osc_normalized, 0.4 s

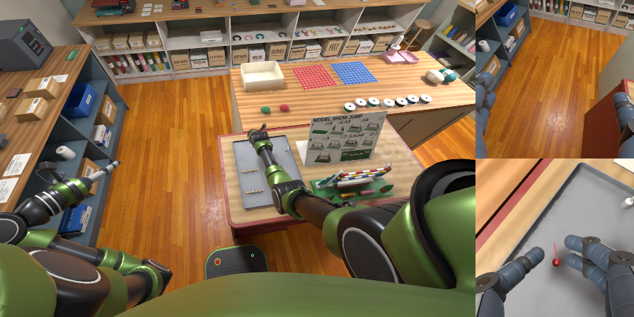R 722 -256 80, 33 -47 -82, -78 -62 5, 22, tips 0 -20 145, 12 19 147, -12 19 147. L 420 400 458, 81 14 -58, 17 -98 0, 126, tips 0 75 145, 12 -74 147, -12 -74 147. Base. Camera 101 -10 953, 51 -8 -86, -16 -99 0

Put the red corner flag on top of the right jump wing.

[0.000, -0.004, -0.119, 0.000, 0.000, 0.000, 0.77, 0.000, 0.029, 0.000, 0.000, -0.025, -0.003, 0.000, -0.032, 0.000, 0.000, 0.000, 0.000, 0.000, 0.000, 0.000, -1.00, 0.000, 0.000, 0.000, 0.000, 0.000, 0.000, 0.000, 0.000, 0.000, 0.000, 0.000, 0.000]
